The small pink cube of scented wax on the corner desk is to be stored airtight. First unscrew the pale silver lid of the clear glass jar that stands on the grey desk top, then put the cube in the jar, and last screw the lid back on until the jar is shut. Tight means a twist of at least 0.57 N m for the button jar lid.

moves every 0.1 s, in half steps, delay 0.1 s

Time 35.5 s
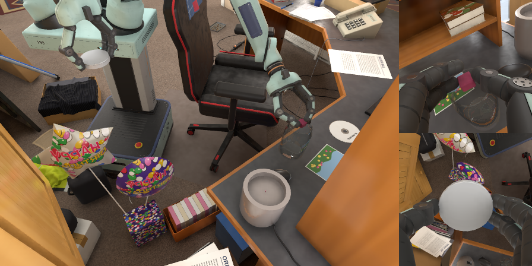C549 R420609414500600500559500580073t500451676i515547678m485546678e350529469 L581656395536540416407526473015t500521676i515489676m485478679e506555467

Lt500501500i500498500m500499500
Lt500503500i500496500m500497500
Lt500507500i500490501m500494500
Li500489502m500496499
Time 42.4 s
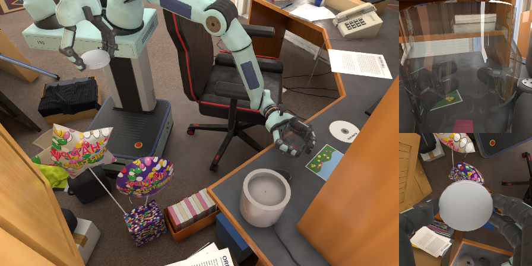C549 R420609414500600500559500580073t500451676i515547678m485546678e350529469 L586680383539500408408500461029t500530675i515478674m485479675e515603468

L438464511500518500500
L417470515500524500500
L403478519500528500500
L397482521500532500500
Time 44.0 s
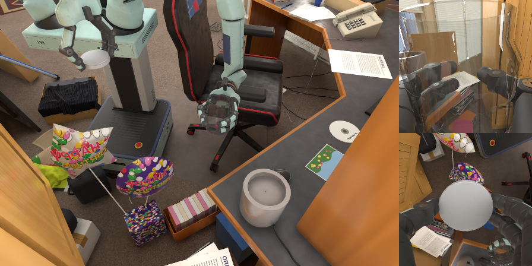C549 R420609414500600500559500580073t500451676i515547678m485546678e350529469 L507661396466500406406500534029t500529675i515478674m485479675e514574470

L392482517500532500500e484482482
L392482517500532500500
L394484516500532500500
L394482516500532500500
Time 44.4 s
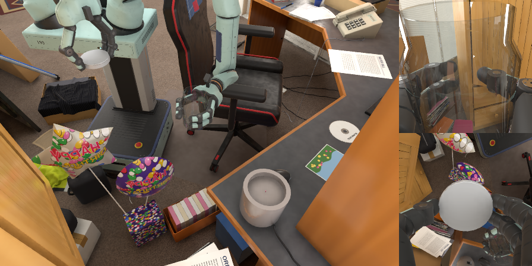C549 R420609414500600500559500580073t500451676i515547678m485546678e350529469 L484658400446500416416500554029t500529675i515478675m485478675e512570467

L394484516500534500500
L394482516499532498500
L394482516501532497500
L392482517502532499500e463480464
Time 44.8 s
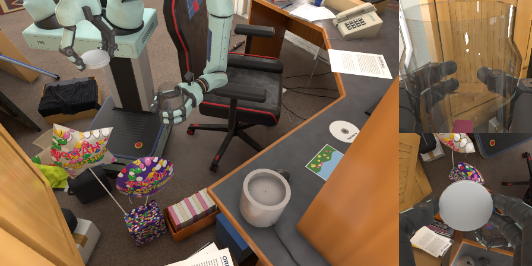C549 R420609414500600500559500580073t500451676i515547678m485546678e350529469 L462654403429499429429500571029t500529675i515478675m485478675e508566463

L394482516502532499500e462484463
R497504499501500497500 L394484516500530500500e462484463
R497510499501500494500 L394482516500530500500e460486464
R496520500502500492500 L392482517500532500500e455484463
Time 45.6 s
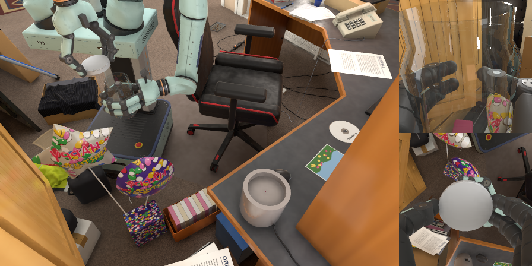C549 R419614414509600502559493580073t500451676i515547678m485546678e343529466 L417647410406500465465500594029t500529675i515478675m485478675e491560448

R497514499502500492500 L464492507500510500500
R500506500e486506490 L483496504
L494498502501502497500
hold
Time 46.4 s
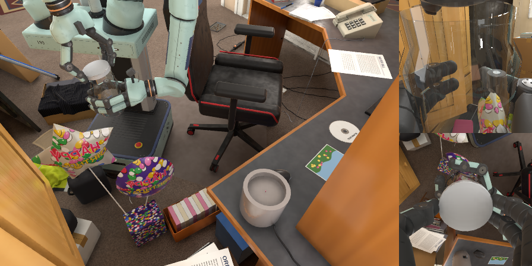C549 R418618414515599504559488580073t500451676i515547678m485546678e338530463 L408646411404500474474500596029t500529675i515478675m485478675e486559444

R500524500
R501518502 Lt500472488i500512498
R508512505499500503500
R512508504499500506500
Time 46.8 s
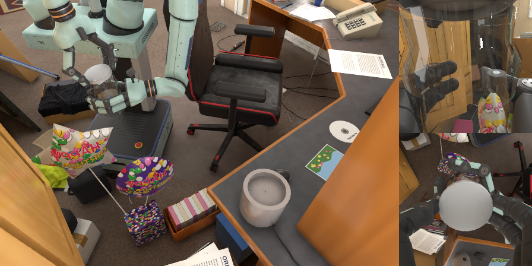C549 R418622414515599504558488580073t500451676i515547678m485546678e338532462 L408646411404500474474500596029t500529674i515478675m485478675e486559444

R515506505498500508500
R515506505496500512500
R509508504497500514500
R505508504497500514500
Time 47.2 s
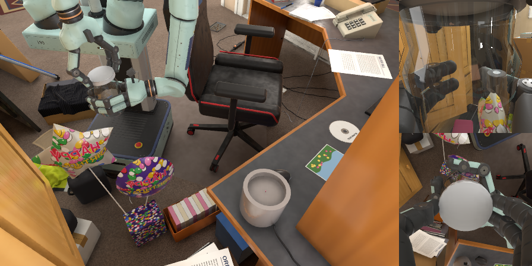C549 R420624414509600502559492580073t500451676i515547678m485546678e344533463 L408646411404500474474500596029t500529674i515477675m485478675e487559445

R501508502496500512500
R497506499496500509500
R497504502
hold
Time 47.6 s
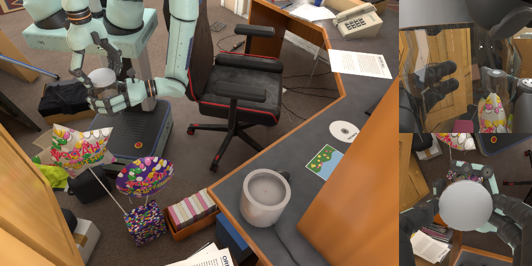C549 R420625414501600500560500580073t500451676i515547678m485546678e350534464 L408646411404500474474500596029t500529674i515477675m485478675e487559445

R498502501
hold
hold
R499502503500518500500
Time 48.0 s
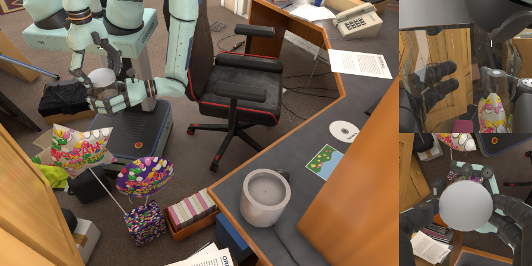C549 R420625414500600500560500580073t500451676i515547678m485546678e350534465 L408646411404500473473500596029t500529674i515477675m485478675e487559444

R499502503500540500500
R499502503500566500500
R498502501500584500500
R498502501500592500500
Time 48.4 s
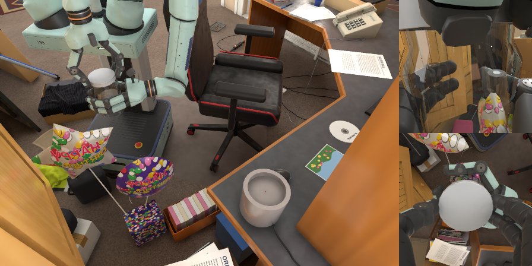C549 R420625414500600500583500556073t500451676i515547678m485546678e351533466 L408646411404500474474500596029t500529674i515477675m485478675e487559444

R498502501500596500500
R499500503500596500500
R499500503500596500500
R499500503500596500500
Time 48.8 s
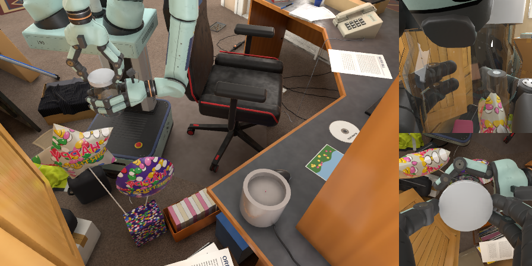C549 R420625414500600499600500501073t500451676i515547678m485546678e354531469 L408646411404500474474500596029t500529674i515477675m485478675e487559444

R498502501502596499500
R498502501502596499500
R498500501500594500500 Li500514496m500513497
R499500503500594500500
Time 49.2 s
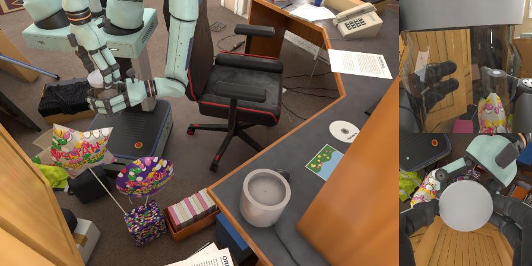C549 R420626414500600500572499431073t500451676i515547678m485546678e357530472 L408646411404500474474500596029t500529674i515477675m485478675e487559444

R499500503500596500500
R499500503501598502500
R501502502501598502500
R501502502502598499500
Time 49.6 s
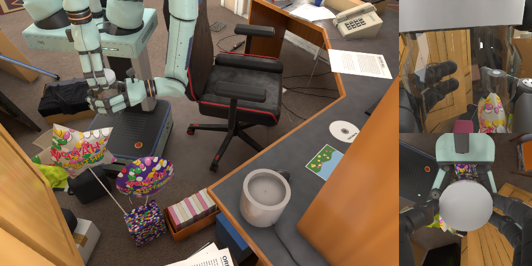C549 R420626414500600500512500401073t500451676i515547678m485546678e361528476 L408646411404500474474500596029t500529674i515478675m485478675e486559444

R499500503501598497500
R499500503500598500500
R501500502500598500500 Li500513497
R502502503500600500500
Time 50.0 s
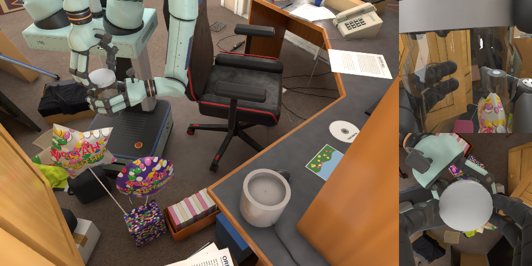C549 R420626415500600499445499417073t500451676i515547678m485546678e366528480 L408646411404500474474500596029t500529674i515478675m485478675e486559444

R501502502502602499500
R501500502502604499500
R501500502499602498500
R501500502499592498500
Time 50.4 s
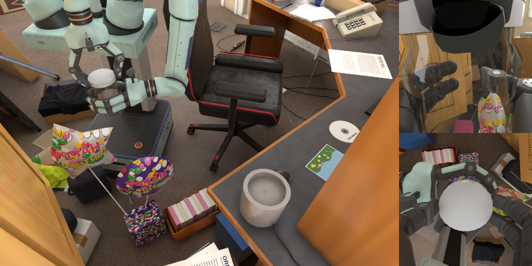C549 R420626415500600500403500475073t500451676i515547678m485546678e372529484 L408646411404500474474500596029t500529674i515478675m485478675e486559444

R501500502500578500500
R500500500500562500500 L500498500
R500500500499550498500
R499500503499542498500
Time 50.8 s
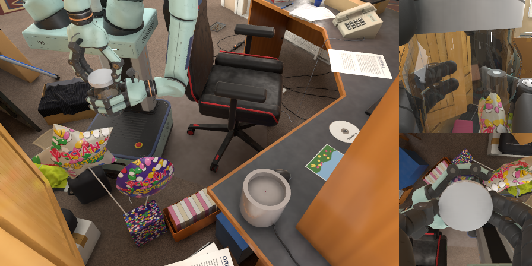C549 R420626415500600500404500527073t500451676i515547678m485546678e377530488 L408646411403500474474500597029t500529674i515478675m485478675e486559445

R499500503500536500500
R500502500500534500500
R500502500500532500500
R498500501500526500500
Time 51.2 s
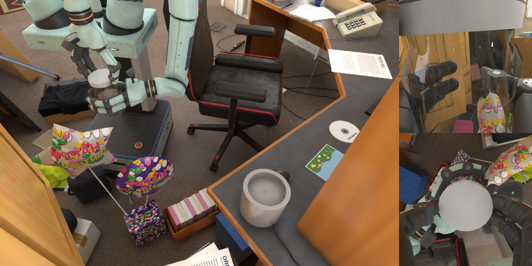C549 R420626415500600500413500550073t500451676i515547678m485546678e379531490 L408646411403500475475500597029t500529674i515478675m485478675e486559444

R501500502500494500500 L501498502500500500500
R501500502
hold
L499498503
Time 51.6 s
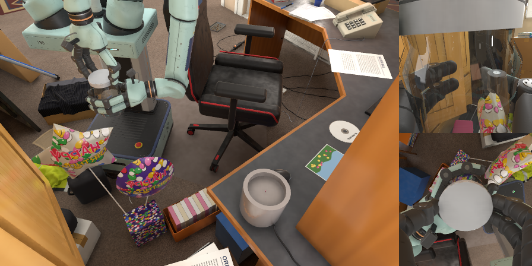C549 R420626415499600500413499550073t500451676i515547678m485546678e380531489 L408646411403500475475501597029t500529674i515478675m485478675e486559444

hold
Rt500524496i500481497m500480496
Rt500507500i500494500m500494500
Rt500499500i500501500m500501500
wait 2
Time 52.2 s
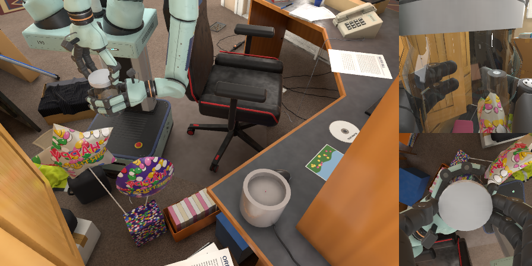C549 R420626415499600500414499550076t500449676i515548678m485547678e380531490 L408646411403500475475500597029t500529674i515478675m485478675e487559444

Rt500500499i500501500m500501500
Rt500498500i500503500m500503500
Rt500494500i500507500m500508500
Rt500494501i500506500 L500498500501500497500
Rt500497501i500503500m500504500
R498496501
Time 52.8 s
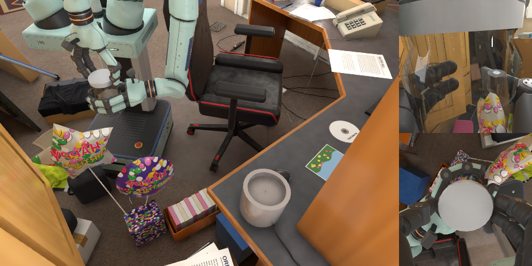C549 R420626415500600500413500550087t500444676i515554678m485553678e380531490 L408646411403500475475500597029t500529674i515478675m485478675e486559444

R498490501t500497500i500504500m500504500
R500480500t500494500i500507500m500508500
R501466502t500491500i500510500m500510500 L501500502
R501452502t500489500i500511500m500511500 L506500501500498500500
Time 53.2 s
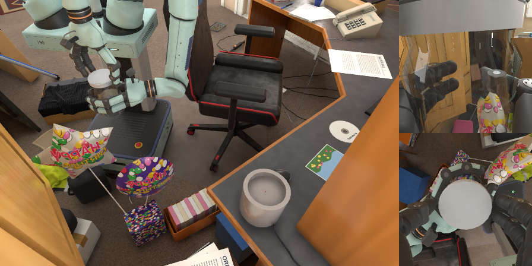C549 R420624415500600500413500550097t500440677i515559678m485558678e379531490 L408646411403500475475500597029t500529674i515478675m485478675e486559444

R501442502t500491500i500509500m500509500 L523502499500494500500
R500438500 L546506494499488498500
R500438500 L575510490499480498500
R500444500 L595512489500474500500
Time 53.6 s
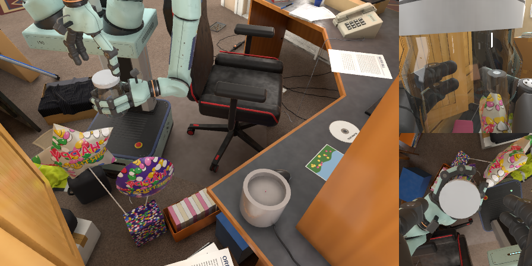C549 R420615415500600500413500550118t500429677i515569678m485569678e377528491 L411647411404500472472500596029t500529674i515478675m485478675e489560446

R501458502 L606514487500470500500
R499474503 L607516486502468499500
R498488501 L607516486502468499500e535512532
L607516486500470500500
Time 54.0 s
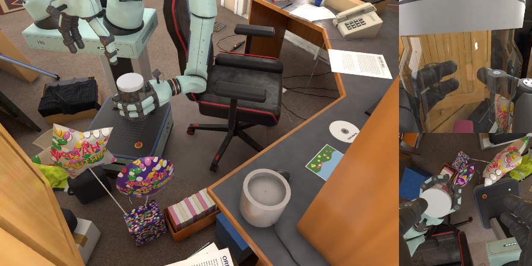C549 R420604415500600500413500550120t500428677i515570678m485570678e376526491 L434650407412500452452500588029t500529674i515478675m485478675e499562454

R500500500 L606516484500470500500t500471489i500512498
L607514486499468498500
L606514487499468498500
L605514485500470500500
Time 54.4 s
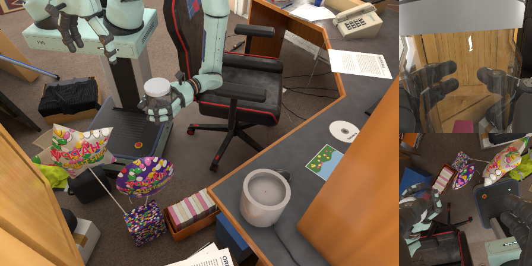C549 R420603414500600500413500550120t500428677i515570678m485570678e375526491 L454653404423500437437500577029t500529674i515478675m485478675e506565461

L606516484502470499500
L606516484502468499500
L606514484500468500500e516520514
L605514485500468500500
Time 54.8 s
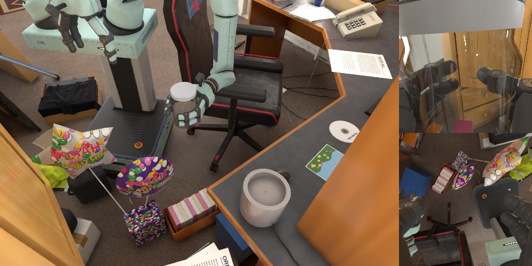C549 R420603415500600500413500550120t500428677i515570678m485570678e376526491 L479657400440500420420501560029t500529674i515477675m485478675e511569467

L606514484502468499500
L605516485502468499500
L605516485502468499500
L605514483500468500500
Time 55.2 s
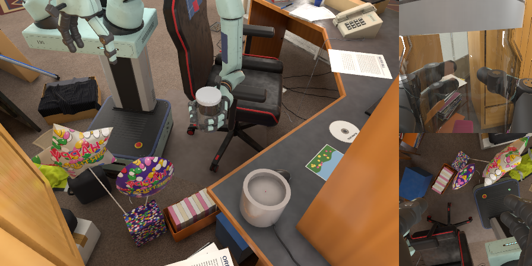C549 R420603415500600500413500550120t500428677i515570678m485570678e376526491 L502660397459500409409500541029t500529674i515477675m485478675e514573469

L605514483500468500500
L605516483502468499500
L605514483502468499500
L604514481502468499500e498524489
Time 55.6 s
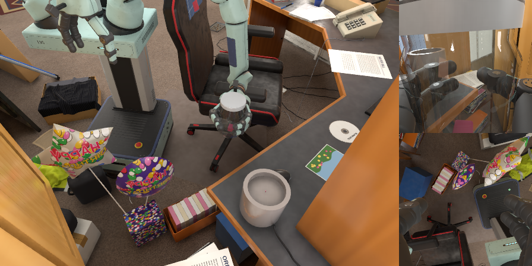C549 R420603415500600500413500550120t500428677i515570678m485570678e376526491 L522664394477499403403500523029t500529674i515477675m485478675e516579471

L604514481503466501500e496522486
L604514481503466501500e496524486
L604514481502468499500
L604514481502468499500
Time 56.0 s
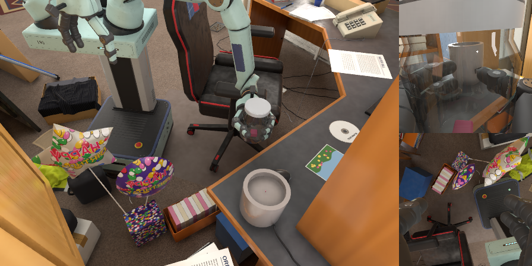C549 R420603415500600500413500550120t500428677i515570678m485570678e376526491 L548667390502499400400500498029t500529674i515477675m485478675e516584469

L604514481503466501500
L604514481503466501500i500514497m500513498
L600516481501468502500
L591520482501470502500
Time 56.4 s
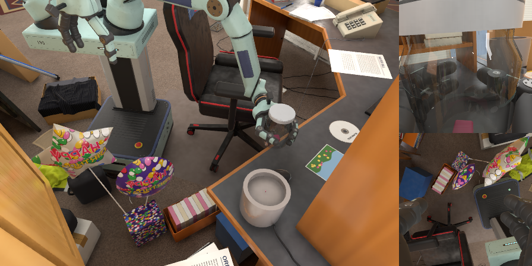C549 R420603415500600500413500550120t500428677i515570678m485570678e376526491 L570671386523499403403501477029t500529674i515477675m485478675e516592468

L568528487503476501500
L542532492503484501500
L518534495
L505528497
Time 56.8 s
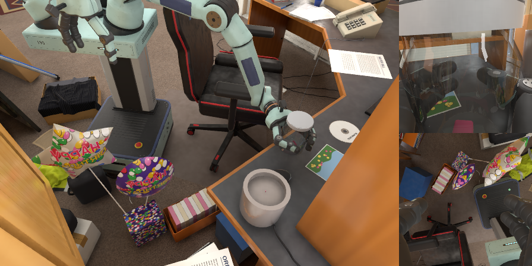C549 R420603415500600500413500550120t500428677i515570678m485570678e376526491 L585677384538499407407500462030t500529674i515477675m485477676e515602468

L499518498
L497508499
hold
hold
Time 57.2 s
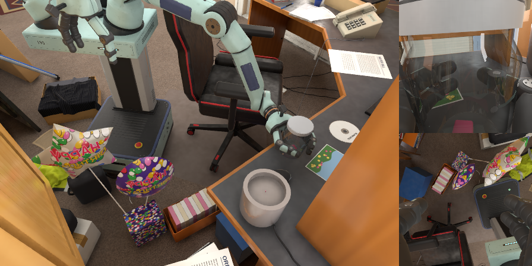C549 R420603415500600500413500550120t500428677i515570678m485570678e376526491 L586681383539500408408500461030t500529674i515477675m485477676e515607468

hold
Lt500473489i500513497
Lt500486496i500506499m500507499
Lt500500501i500500501m500500501
Lt500501500i500499500m500499500
hold
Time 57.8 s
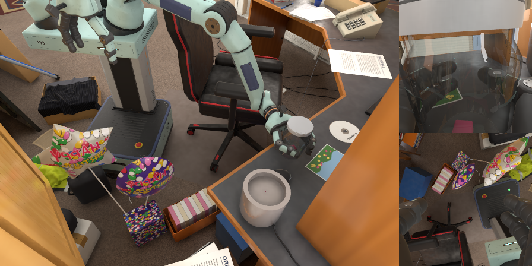C549 R420603415500600500413500550120t500428677i515570678m485570678e376526491 L586681383539500408408500461033t500532675i515476676m485476677e515606468

Li500500499m500500499
Lt500499499i500499500m500499500
Lt500503499i500494500m500494500
Lt500509501i500486502m500485501
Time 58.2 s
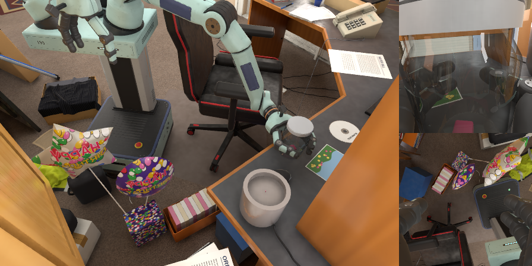C549 R420603415500600500413500550120t500428677i515570678m485570678e376526491 L586681383539500408408500461036t500534675i515475676m485475676e515606468

Lt500511502i500484502m500483501
Lt500507502i500491502m500491501
Lt500501501m500498501
L500500500t500498500i500501500
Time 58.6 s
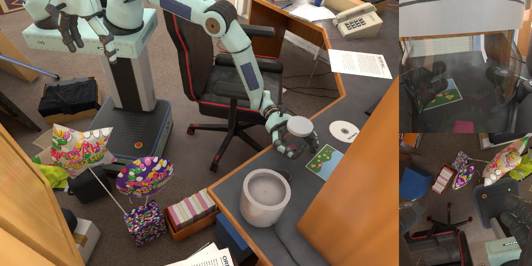C549 R420603415500600500413500550120t500428677i515570678m485570678e376526491 L586681383539500408408500461062t500544676i515460678m485459677e515606468

Lt500497500i500501500
Lt500500501i500499500m500499500
Lt500504500i500495500m500495500
L499500503t500508500i500491500m500492500
L499500506t500510500i500489500m500490500
L497500507t500511500i500489500m500489500
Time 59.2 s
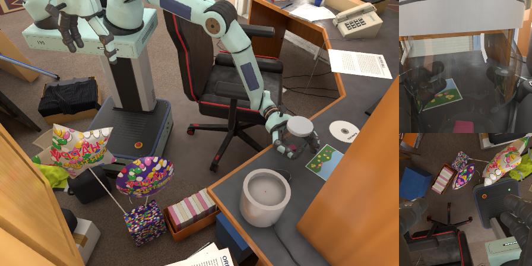C549 R420603415500600500413500550120t500428677i515570678m485570678e376526491 L586681383539500408408500461068t500546677i515456678m485456678e515606468

L496498509t500511500i500489500m500488500
L496498509t500511500i500489500m500488500
L498500511t500508500i500492500
L495500510
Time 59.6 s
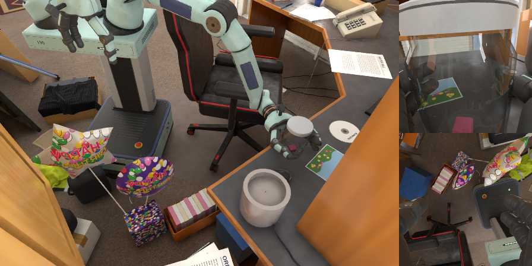C549 R420603415500600500413500550120t500428677i515570678m485570678e376526491 L585681385539500408408500461095t500560677i515442678m485442678e515605468

L496500512
L496498512
L494500513
L494500513
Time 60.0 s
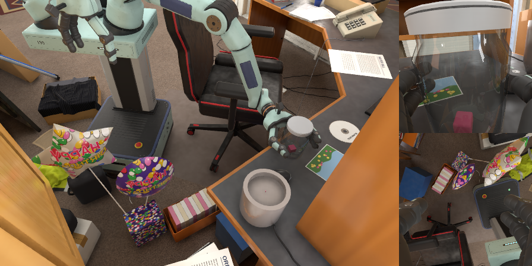C549 R420603415500600500413500550120t500428677i515570678m485570678e376526491 L584681387539500408408500461103t500564677i515438678m485438678e516604469

L494500513
L494500513
L494498513
L494498516
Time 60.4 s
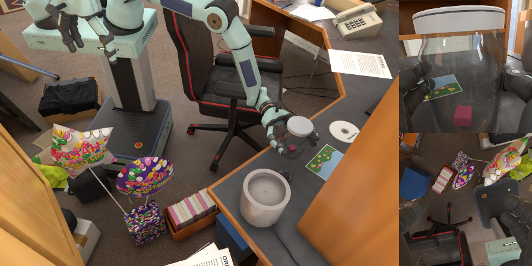C549 R420603415500600500413500550120t500428677i515570678m485570678e376526491 L583681389539500408408500461104t500564677i515438678m485438678e516603469

L492494521
L489492528
L484486539
L480480546
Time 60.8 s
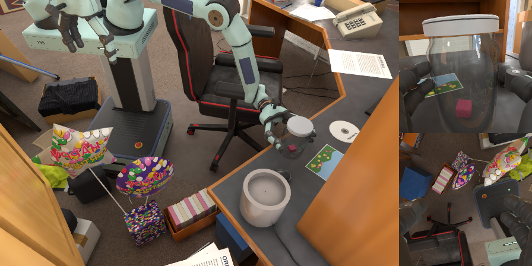C549 R420603415500600500413500550120t500428677i515570678m485570678e376526491 L581680394539500408408500461104t500564677i515438678m485438678e517600470

L478476552
L476474556
L478476555
L481478548
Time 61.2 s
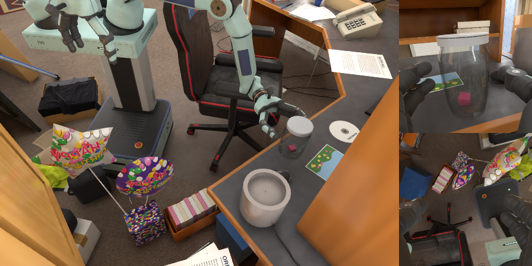C549 R420603415500600500413500550120t500428677i515570678m485570678e376527491 L577676404540501408408500460104t500564677i515438678m485438678e519592473

L485484536
L491490523
L496494512
L499496506
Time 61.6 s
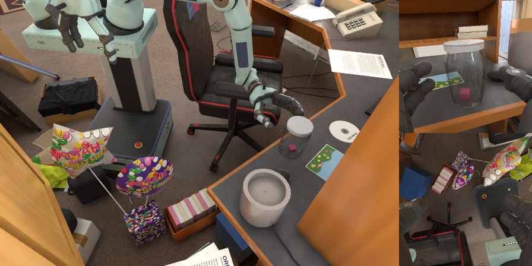C549 R420603415500600500413500550120t500428677i515570678m485570678e376527491 L574672412539501408408500461104t500564677i515438678m485438678e520587476

hold
hold
hold
hold
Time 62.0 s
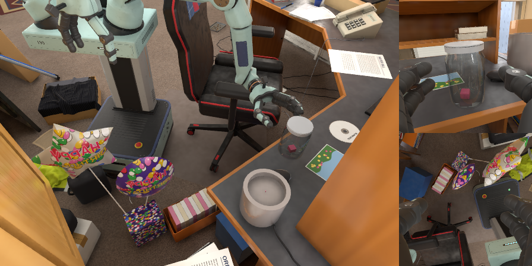C549 R420603415500600500413500550120t500428677i515570678m485570678e376526491 L573672413539500408408500461104t500564677i515438678m485438678e520586477

hold
hold
hold
hold
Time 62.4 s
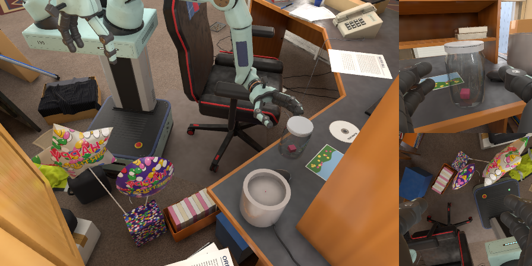C549 R420603415500600500413500550120t500428677i515570678m485570678e376526491 L573672413539500408408500461104t500564677i515438678m485438678e520586477

done
